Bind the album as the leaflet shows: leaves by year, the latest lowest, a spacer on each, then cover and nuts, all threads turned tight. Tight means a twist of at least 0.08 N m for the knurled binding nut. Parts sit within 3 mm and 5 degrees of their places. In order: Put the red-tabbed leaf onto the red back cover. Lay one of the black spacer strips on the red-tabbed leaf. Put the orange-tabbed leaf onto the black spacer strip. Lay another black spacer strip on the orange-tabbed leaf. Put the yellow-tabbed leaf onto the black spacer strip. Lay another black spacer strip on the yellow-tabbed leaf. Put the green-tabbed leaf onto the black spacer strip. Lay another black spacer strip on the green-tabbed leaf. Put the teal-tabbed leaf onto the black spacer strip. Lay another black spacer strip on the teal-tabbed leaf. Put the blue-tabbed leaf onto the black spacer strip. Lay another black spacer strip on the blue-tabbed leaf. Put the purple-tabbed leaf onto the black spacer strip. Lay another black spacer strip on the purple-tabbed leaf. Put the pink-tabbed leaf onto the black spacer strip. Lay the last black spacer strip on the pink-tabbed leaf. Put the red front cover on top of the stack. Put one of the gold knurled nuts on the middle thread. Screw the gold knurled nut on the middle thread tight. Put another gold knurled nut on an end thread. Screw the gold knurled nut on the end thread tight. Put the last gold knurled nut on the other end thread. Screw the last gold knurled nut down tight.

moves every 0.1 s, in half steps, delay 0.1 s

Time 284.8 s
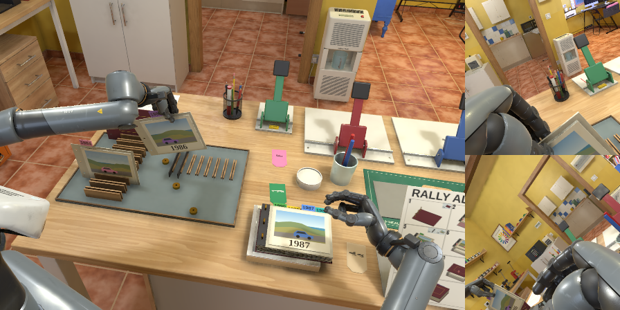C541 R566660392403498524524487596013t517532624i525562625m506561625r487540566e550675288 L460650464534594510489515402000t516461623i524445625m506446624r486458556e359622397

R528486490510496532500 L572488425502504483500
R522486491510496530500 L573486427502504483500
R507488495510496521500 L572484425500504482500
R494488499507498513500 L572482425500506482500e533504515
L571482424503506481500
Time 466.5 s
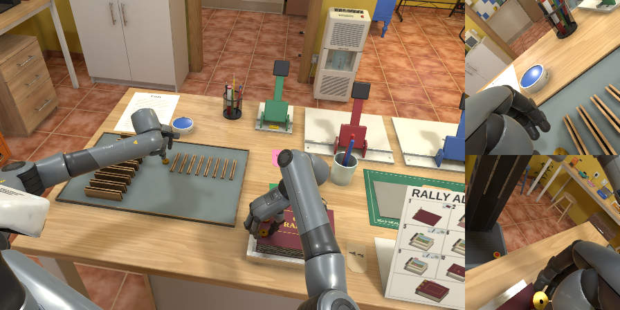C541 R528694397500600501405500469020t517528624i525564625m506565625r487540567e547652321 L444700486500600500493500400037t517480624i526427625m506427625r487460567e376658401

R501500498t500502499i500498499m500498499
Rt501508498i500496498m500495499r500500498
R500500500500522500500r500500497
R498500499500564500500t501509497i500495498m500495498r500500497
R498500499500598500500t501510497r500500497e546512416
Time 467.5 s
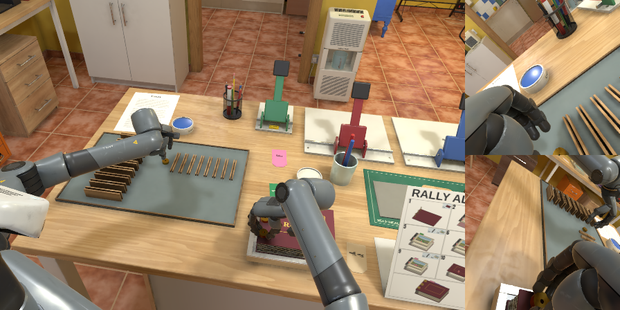C541 R528694397501600500415501553016t517531623i525562624m506564624r487540561e558653297 L445700485500600500493500400037t517480624i526427625m506427625r487460567e376658401

R497500501500602500500r500501498e494542463
R499500502501606498500e485558486
R499500502501610498500
R499500502501612498500t502513496m500493498r500501499
R499500502499612497500t502509498i500496499m500495499
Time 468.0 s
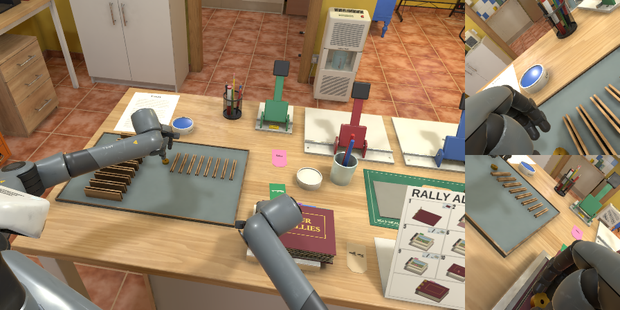C541 R527694397500600499508501600016t516531623i525562624m506564624r487541557e556662289 L444700485500600500493500400037t517480624i526427625m506427625r487460567e376658401

R499500502499612497500t500502500i500499500m500499500r500500501
R499500502499598497500t500499500i500501500m500501500r500499501
R497498501499556497500t500499500i500501500
Rt500498500i500502500m500502500
Rt500497500i500503500m500502500
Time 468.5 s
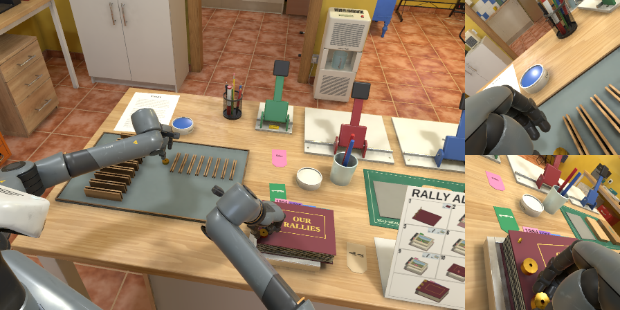C541 R527694398499600500581501558019t516529623i525563625m506566625r487541558e548670305 L444700486500600500493500400037t517480624i526427625m506427625r487460567e376658401

R501500498t500497500i500504500m500503499
Rm500503499
Rt500498500i500504500m500501500r500500503
Rt501498500r500499506
R501500498500468500500
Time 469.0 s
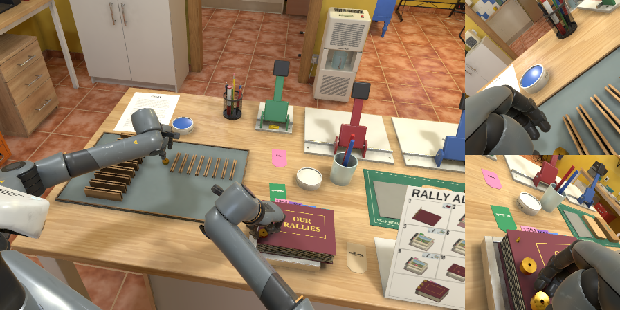C541 R527694398500600500582500558026t516526623i525568625m506570624r487541558e548670305 L445700486500600500493500400037t517480624i526427625m506427625r487460567e376658401

R501502498500424500500r500500505
R500502496499396502500m500501500
R500500496501388503500r500500503e535462428
R500500496501388503500
R501500498501388503500
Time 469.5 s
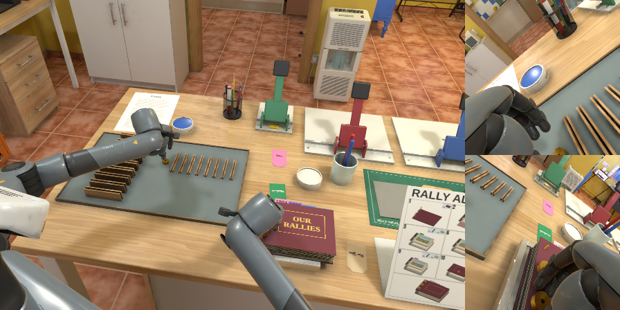C541 R527694397501600498527501596029t517524623i526570625m506570624r487540566e555664292 L445700485500600500493500400037t517480624i526427625m506427625r487460567e376658401

R503498499503392504500
R502500501503392504500
R502498501501392503500
R502496501501390503500
R502496501501388503500t500499500
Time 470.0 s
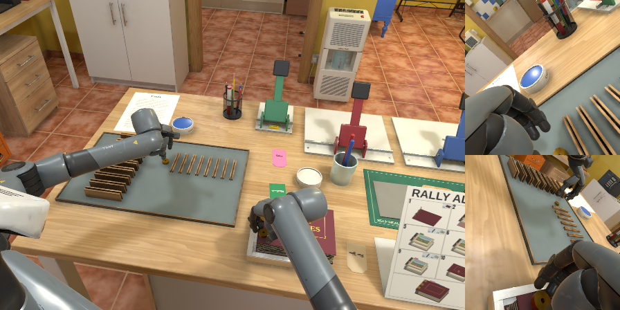C541 R528694397501600499441501580029t517524623i526570625m506570624r487540567e557657294 L445700485500600500493500400037t517480624i526427625m506427625r487460567e376658401

R500498500501388503500i500499500
R500498500501388503500t500504500i499494500m500495500
R500498500499388502500t500504500
R499498502500418500500i499494500m500495500e464470574
R499498502498462499500t500503500i499494499m500495500
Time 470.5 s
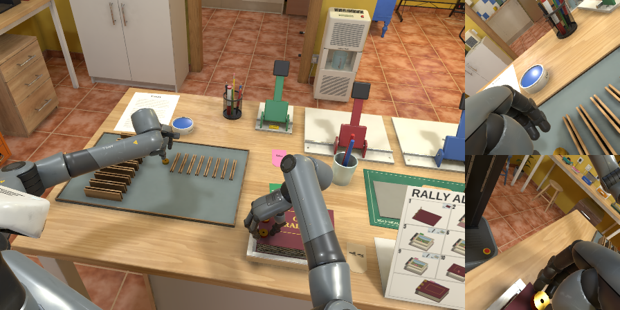C541 R529694397500600501402500479023t517527623i525565625m506567624r487540567e548654318 L445700486500600500493500400037t517480624i526427625m506427625r487460567e376658401

R501498498i500499499m500495500
Rt500500501m500495500
Rt501502499i500497499m500499499
R500500500500528500500t501509498i499493499m500496498r500500498
R500502500500574500500t502514496i499491498m500494497r500500497
